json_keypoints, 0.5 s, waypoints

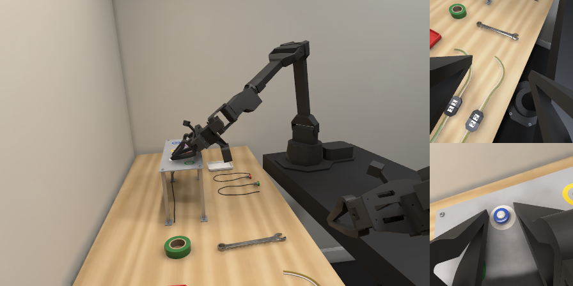R 553 -327 170, 79 -15 -59, -18 -98 1, 30. L 316 131 190, 22 -74 -64, -98 -18 -13, 66. Camera 589 467 443, -18 -94 -29, -98 21 -5
{"right": {"points": [458.0, -308.4, 240.7, 557.5, -302.3, 169.3, 548.2, -351.5, 169.8]}, "left": {"points": [290.2, 219.7, 266.7, 274.4, 123.6, 184.4, 358.3, 138.7, 195.5]}}

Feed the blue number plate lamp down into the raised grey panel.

{"right": {"points": [430.7, -305.1, 284.7, 533.7, -281.4, 213.5, 517.7, -365.8, 214.0]}, "left": {"points": [290.1, 219.7, 266.6, 274.4, 123.6, 184.3, 358.3, 138.7, 195.6]}}
